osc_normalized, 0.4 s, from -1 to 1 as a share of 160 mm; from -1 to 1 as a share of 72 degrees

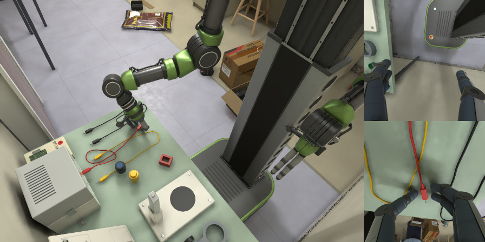R 394 -282 17, -9 -5 -99, 33 -94 2, 24, tips 0 -21 145, 12 20 146, -12 20 147. L 93 220 152, 20 0 -98, -98 0 -20, 126, tips 0 75 145, 12 -74 147, -12 -74 147. Base. Camera 624 283 873, -38 -46 -81, -81 59 4

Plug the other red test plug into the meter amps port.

[-0.002, -0.001, -0.001, 0.000, 0.000, 0.000, 0.75, 0.000, 0.018, 0.005, 0.000, -0.022, 0.005, 0.000, -0.034, 0.000, -0.002, 0.001, 0.000, 0.000, 0.000, 0.000, -1.00, 0.000, 0.000, 0.000, 0.000, 0.000, 0.000, 0.000, 0.000, 0.000, 0.000, 0.000, 0.000]
